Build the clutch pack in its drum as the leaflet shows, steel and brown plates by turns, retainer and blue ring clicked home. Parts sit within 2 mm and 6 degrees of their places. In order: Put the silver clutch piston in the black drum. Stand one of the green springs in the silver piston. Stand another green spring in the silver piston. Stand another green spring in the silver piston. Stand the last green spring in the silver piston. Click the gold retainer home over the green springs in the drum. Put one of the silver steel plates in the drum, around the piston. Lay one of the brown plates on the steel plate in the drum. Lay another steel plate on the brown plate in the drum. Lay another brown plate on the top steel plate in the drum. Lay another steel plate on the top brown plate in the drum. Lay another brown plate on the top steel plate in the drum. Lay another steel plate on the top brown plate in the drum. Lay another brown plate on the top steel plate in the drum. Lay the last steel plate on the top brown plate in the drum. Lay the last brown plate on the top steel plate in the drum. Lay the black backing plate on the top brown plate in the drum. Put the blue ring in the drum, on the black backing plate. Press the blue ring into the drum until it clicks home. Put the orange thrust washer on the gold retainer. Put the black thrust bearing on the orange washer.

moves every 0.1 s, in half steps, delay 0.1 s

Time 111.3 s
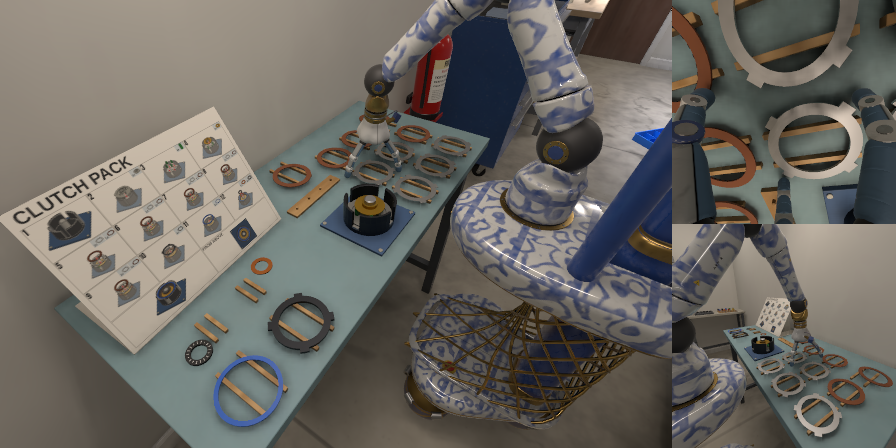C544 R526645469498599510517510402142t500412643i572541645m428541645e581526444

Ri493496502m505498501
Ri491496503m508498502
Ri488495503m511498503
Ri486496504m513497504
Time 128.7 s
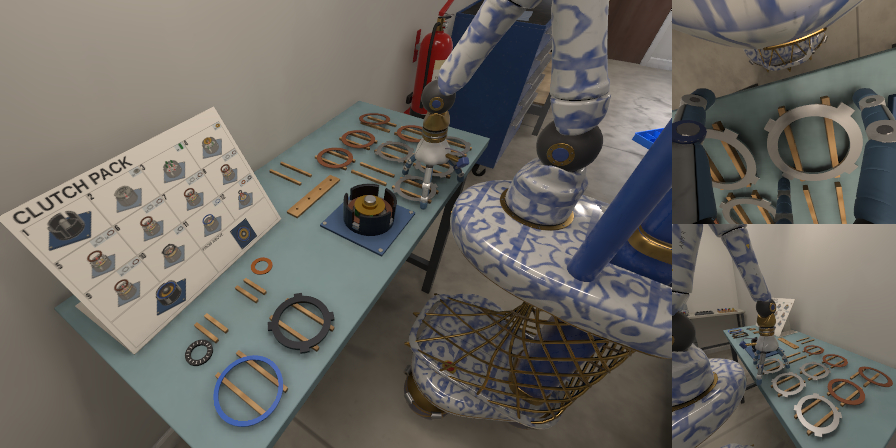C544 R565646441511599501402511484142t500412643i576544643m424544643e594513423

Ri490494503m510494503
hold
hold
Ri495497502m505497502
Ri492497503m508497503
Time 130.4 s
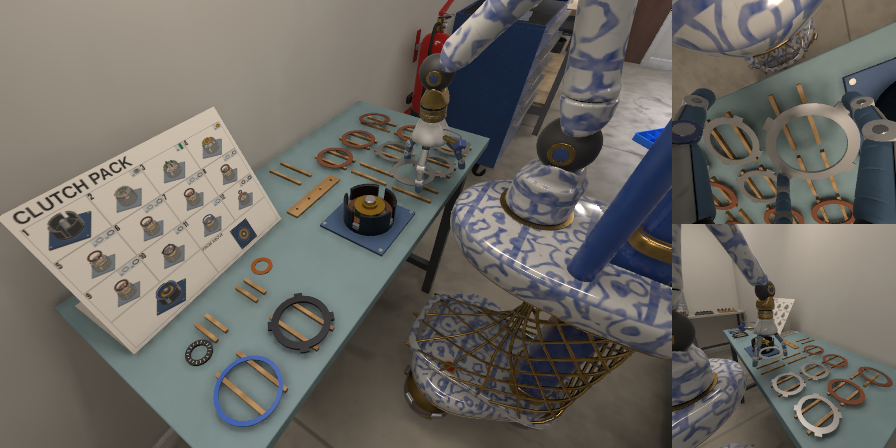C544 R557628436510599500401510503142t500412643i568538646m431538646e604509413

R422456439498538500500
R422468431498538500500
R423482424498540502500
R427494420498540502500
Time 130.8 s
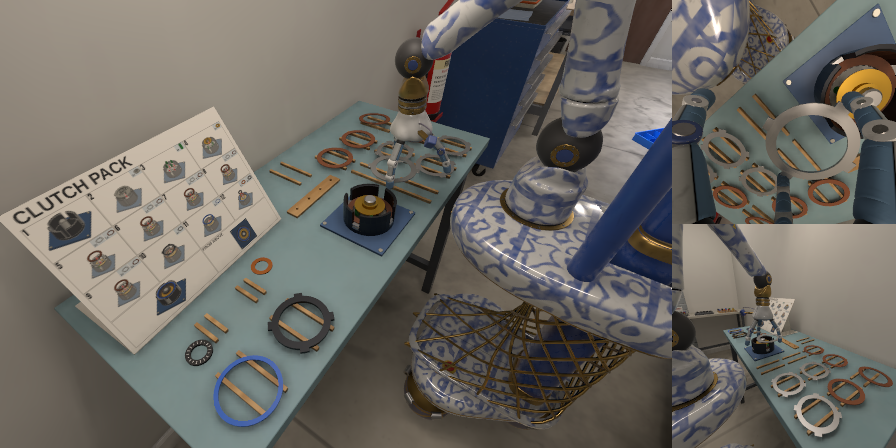C544 R541620422510599497405510531142t500412643i568538646m431538646e599510412

R433510420498538502500
R441524423500536502500
R459536443500530502500
R477540466498522502500
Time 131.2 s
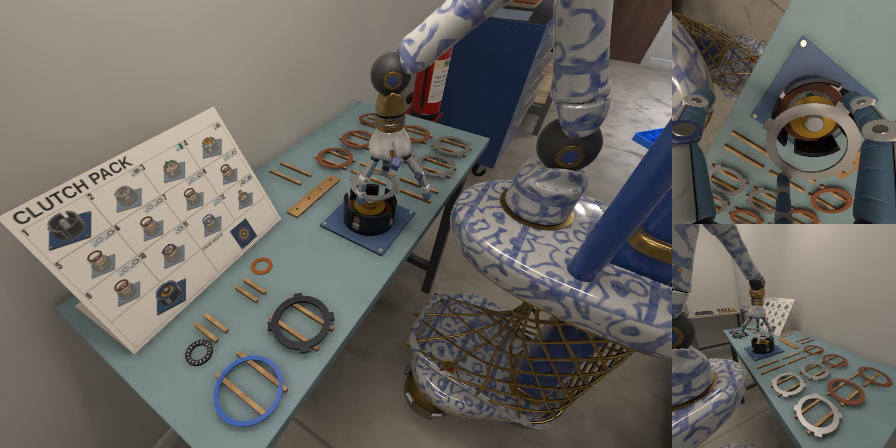C544 R529625407509600495416510554142t500412643i568538646m431538646e588513413

R491526487498512502500
R498508496
hold
hold
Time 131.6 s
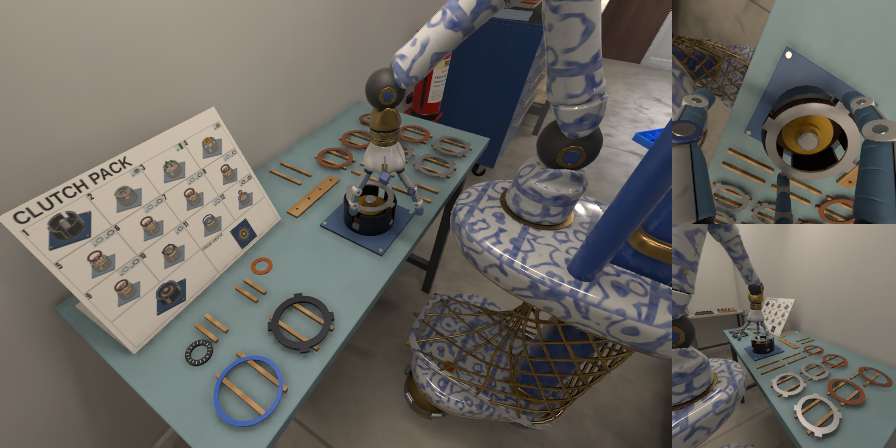C544 R528628405507600494419510558142t500412643i568538646m431538646e585514413

hold
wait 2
R502502502
R504504502
R502508502
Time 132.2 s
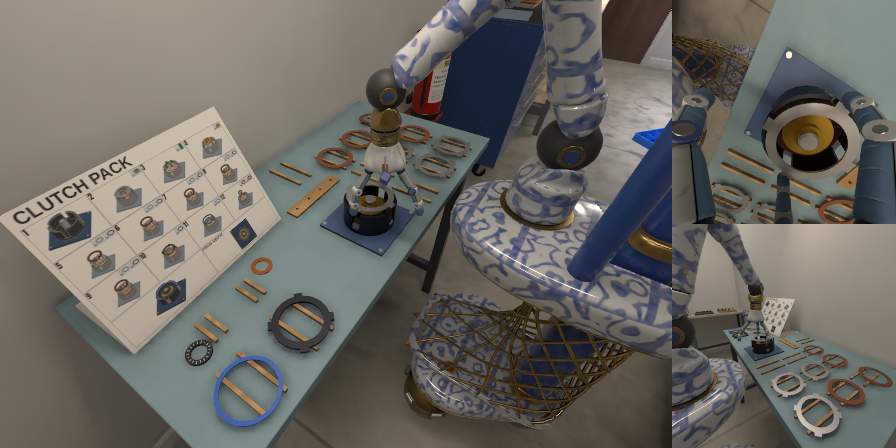C544 R528629405507600494419509558142t500412643i568538646m431538646e586514413

R500512500
R500522500
R500530500
R500534500
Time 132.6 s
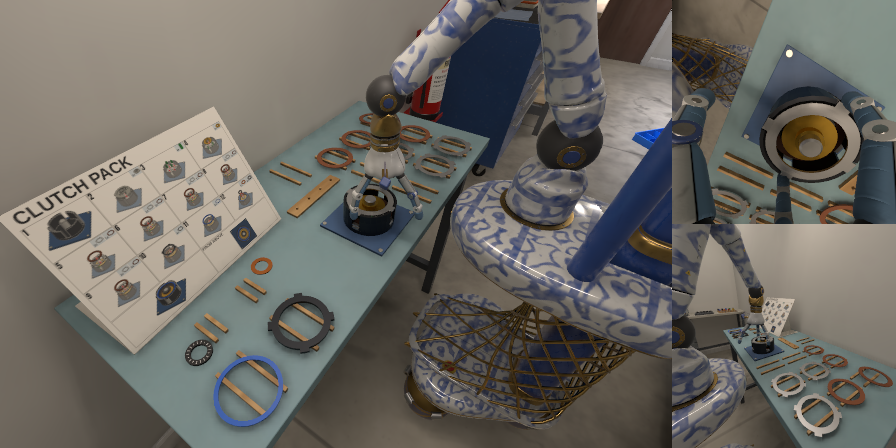C544 R528633405508600494419510558142t500412643i568538646m431538646e583516414

R500534500
R500526502
R502516502
R500506500
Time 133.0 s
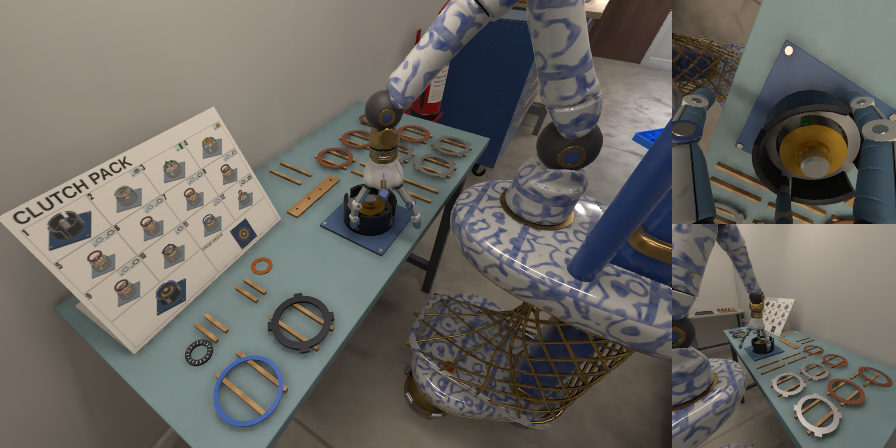C544 R528639405507600494419510558142t500412643i568538646m431538646e579518415

R500502500i496501500m504500501
Ri495501500m507500501
Ri493501500m509500501
Ri494500501m508499501
Ri498500501m502500501
R500502500i500500501m499500501
R500500500t500498500i501501501m498501501
R500498500t500497499i501501501m498501501
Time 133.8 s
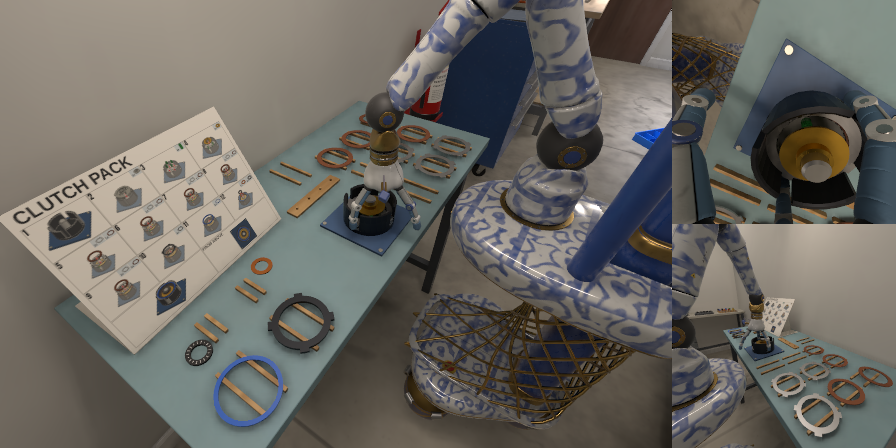C544 R528639405507600494419509558142t500412643i571539645m429540646e579518415

R500494500t500497498i502501500m498501500
R500486500t500496497i505504498m495503498
R500464500t500499499i507506496m495503497
R500444502t500502501i504504497m497503497
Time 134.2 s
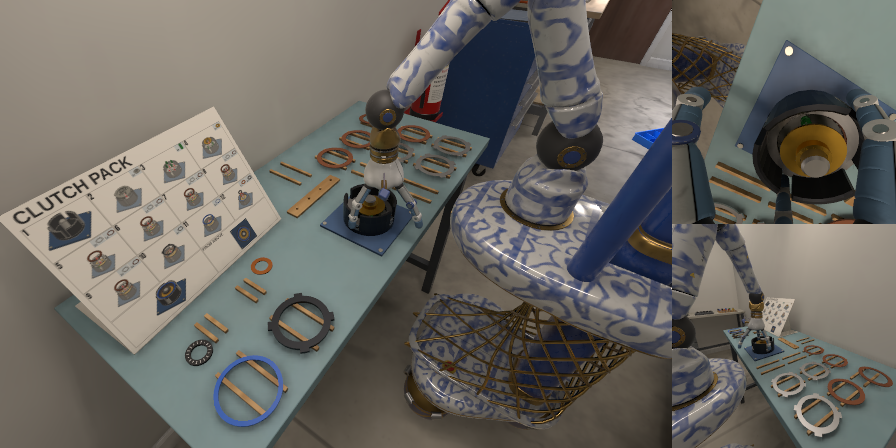C544 R528636405507600494419509558142t500408641i575542644m425542645e581516414

R500436504t500504502i501502499m499502499
R497442510
R489464535500496498500t500502501
R482486566500490498500
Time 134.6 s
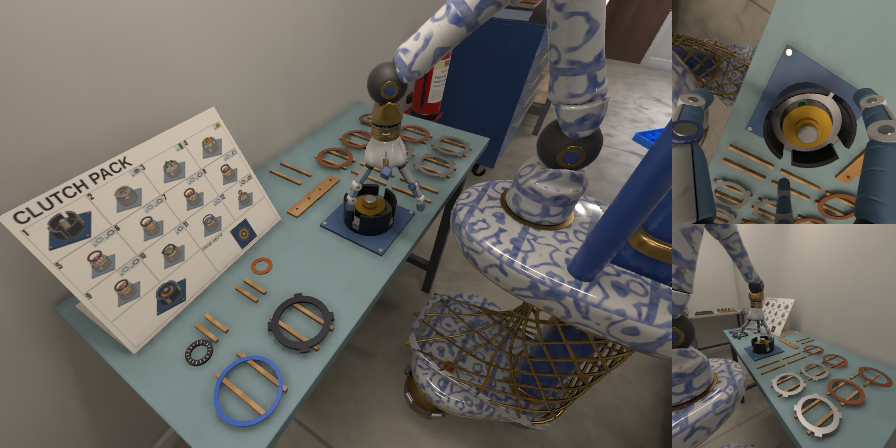C544 R527624409507600494419509557142t500411643i576544643m424544643e588514413

R476500590500488498500
R473504603500486500500e476518548
R471510609500484500500
R470512611502484500500
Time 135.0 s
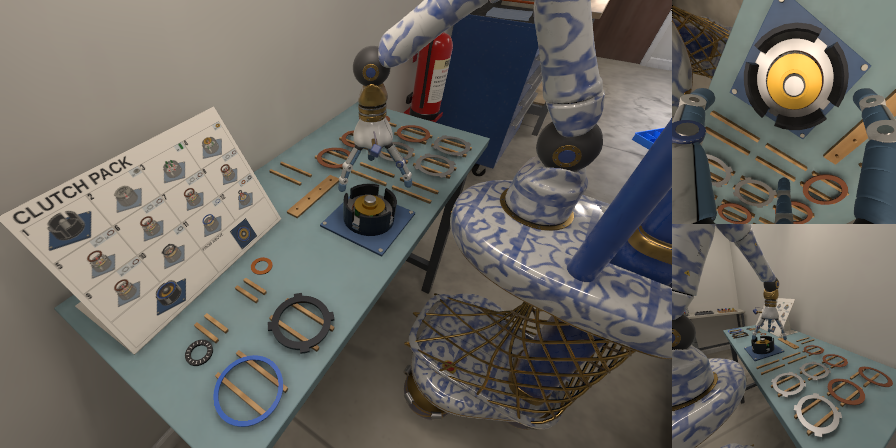C544 R521625429509599494413510548142t500412643i576544643m424544643e582517423

R469514609502484500500
R469514609502484502500
R471516609502484502500
R471518607502484500500
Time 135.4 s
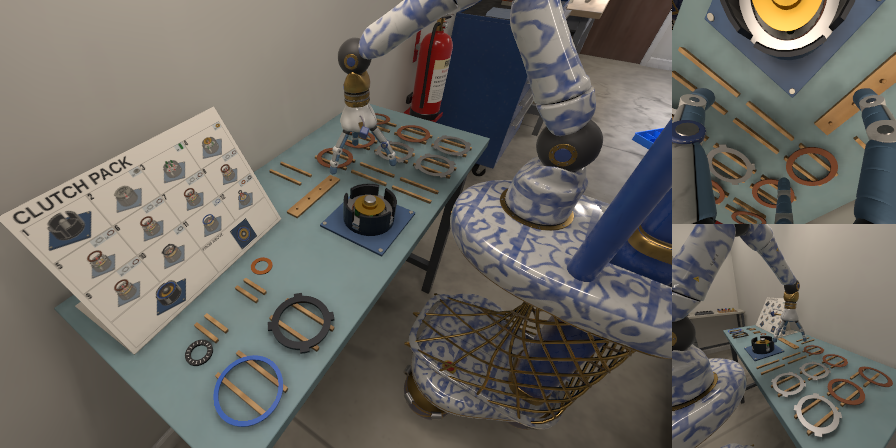C544 R515628453509599495408510538142t500412643i576544643m424544643e575525434

R471522605502484500500
R473526599502486500500
R479530576502488502500
R484530552502492502500
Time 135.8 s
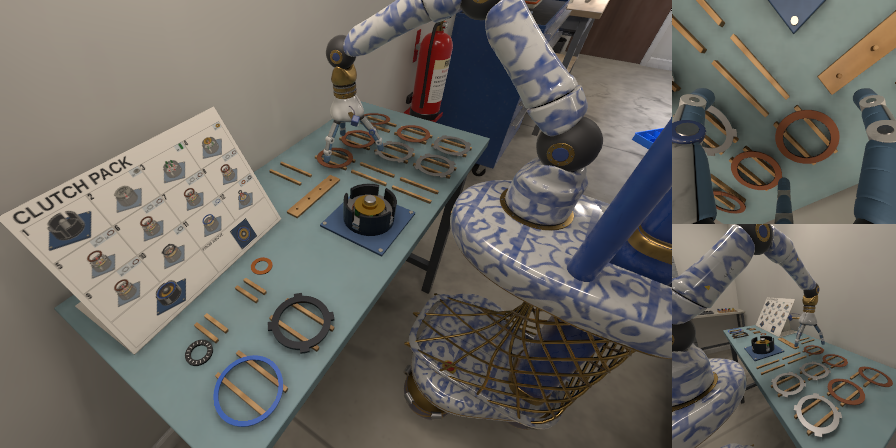C544 R509633473511599496405511528142t500412643i576544643m424544643e569535445

R492518525
hold
R500500500
hold
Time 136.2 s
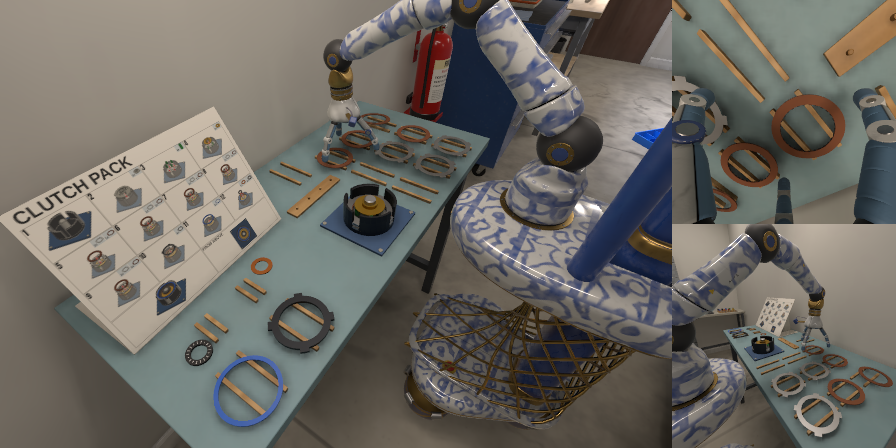C544 R508635476510599497404511527142t500412643i576544643m424544643e568538446

hold
R500510500500498500500
R498522502
R498534502
R498536502
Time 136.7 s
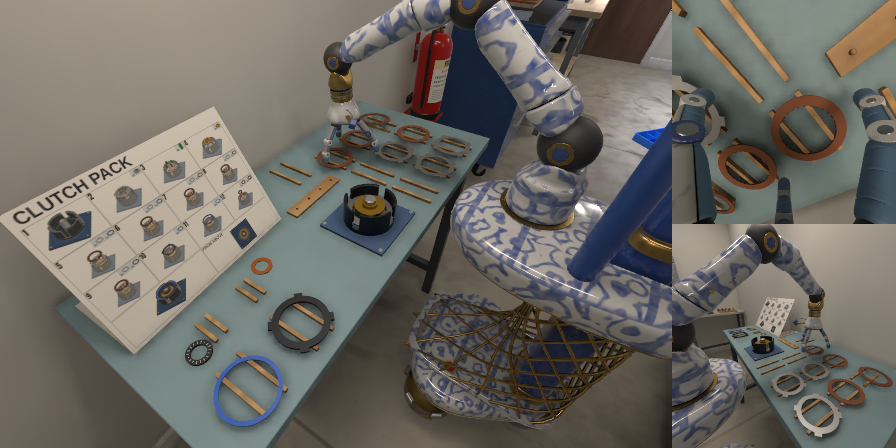C544 R508639477510599497404511526142t500412643i576544643m424544643e566540447

R500532500
R500522500
hold
hold
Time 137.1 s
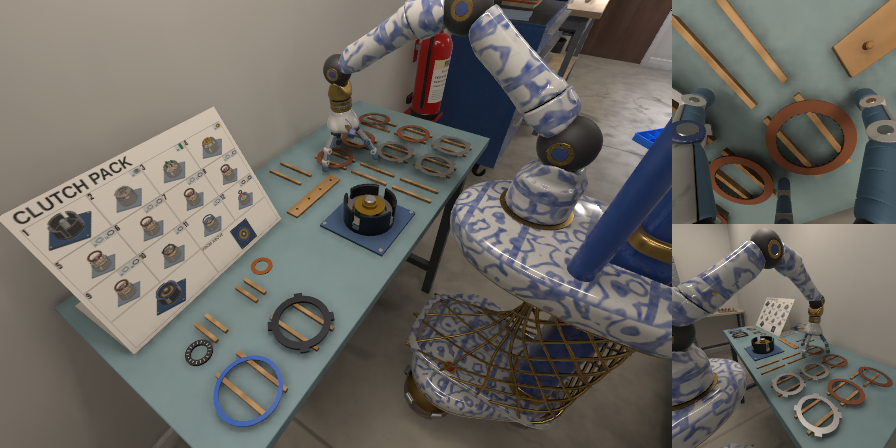C544 R508645477510599497404511526142t500412643i576544643m424544643e565542448

hold
hold
R500500500
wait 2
Ri493496503m506496502
Ri485491506m515491506
Ri485491506m515491506
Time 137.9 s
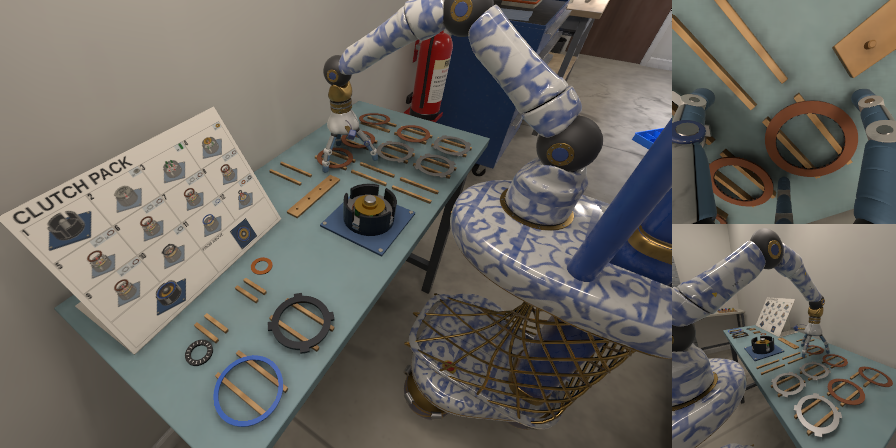C544 R508645477510599497404511526142t500412643i570541646m429541646e565542448

Ri485491505m515491505
Ri485491503m515491503
Ri484492503m516492503
Ri484493502m517494502
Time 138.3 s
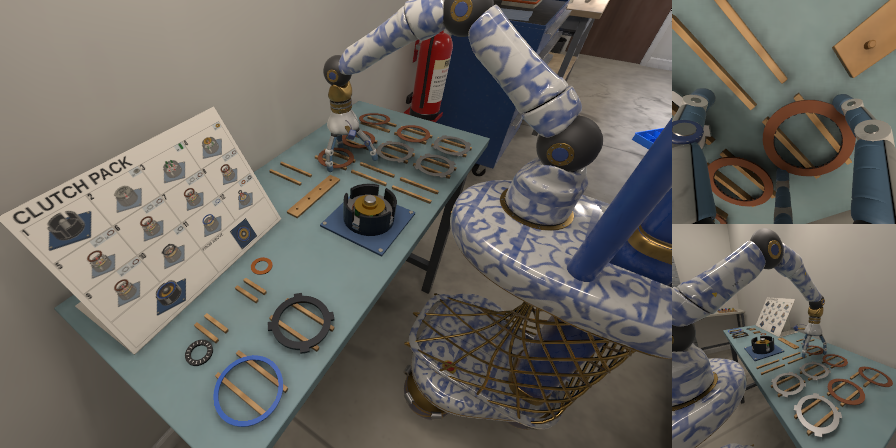C544 R508645477510599497404511526134t500412643i561531650m439532649e565542448

Ri484496502m517497502
Ri485498502
Rm516498502
Ri484499502m516497502
hold
R500494498
R502472496
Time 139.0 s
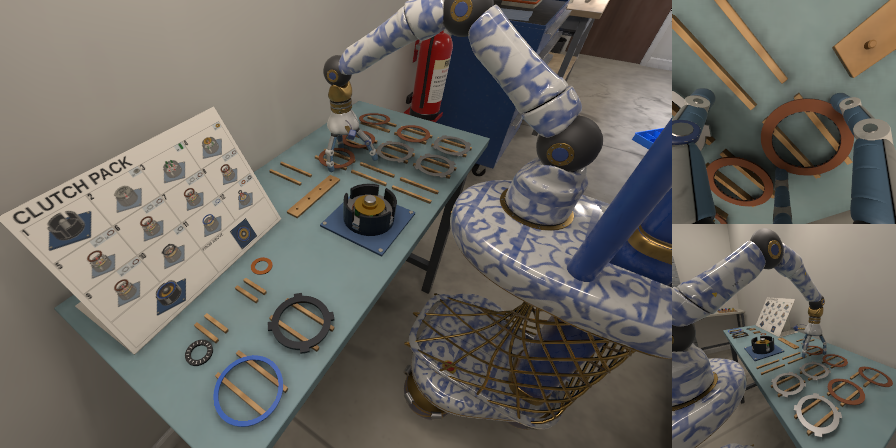C544 R508645477510599497404511526133t500412643i561530650m440531650e565542448

R503448488500502500500
R509432463500508500500
R516430436500512500500
R522440414500514500500
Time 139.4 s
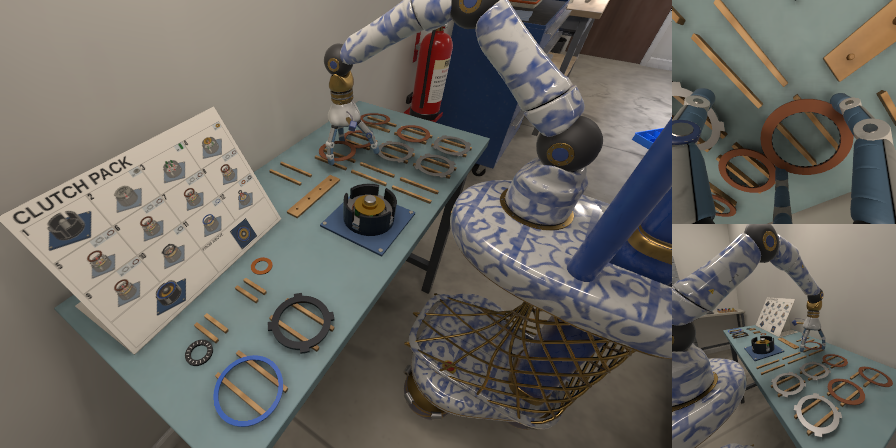C544 R509634471510599497405510529133t500412643i561531650m439531650e570533442

R526454403500514500500
R525468397500514500500
R527476393498516500500
R529482393498516498500
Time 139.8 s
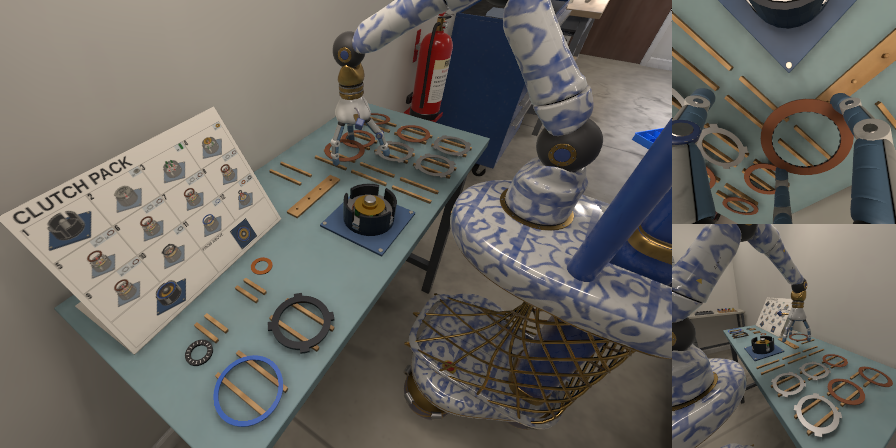C544 R515625451508600497408509539133t500412643i561531650m440531650e577522430

R529486391498514498500
R528492389498514498500
R528498389498514500500
R527506393498514500500
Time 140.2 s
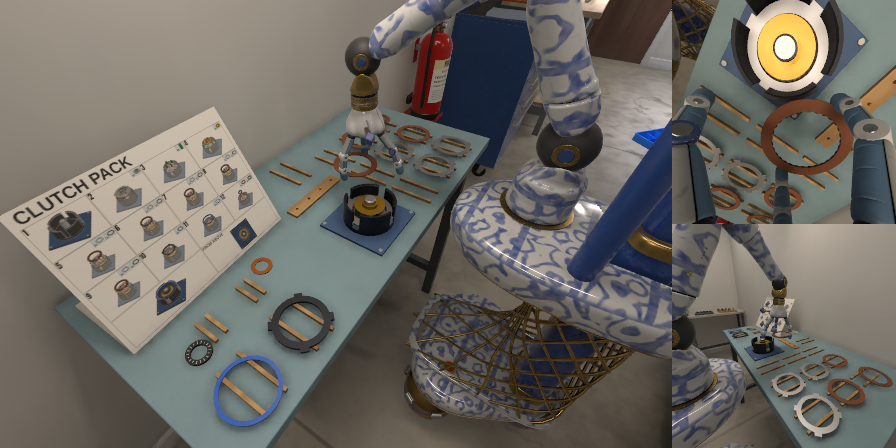C544 R521623428508600496413509549133t500412643i561531650m440531650e584516419

R525512399498514498500
R519518422500512498500
R513520447500508500500
R508514473498504500500
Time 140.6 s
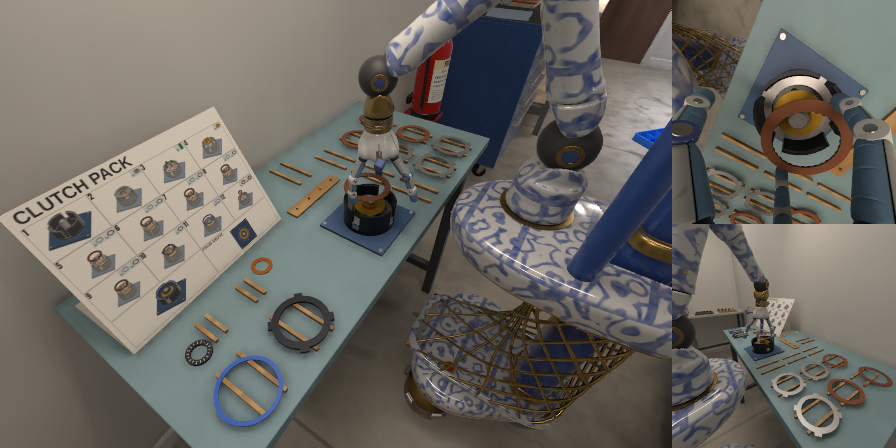C544 R526626409508600496418509557133t500412643i561531650m440531650e585515414

R503506492
hold
hold
hold
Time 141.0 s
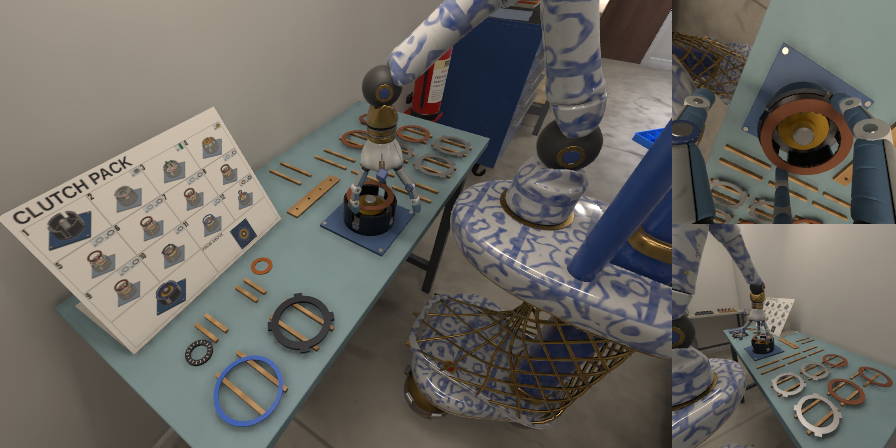C544 R526627407508600494419510558133t500412643i561531650m439531650e585515414

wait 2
R502500500
R504504500500500502500
R504508500
R502514500
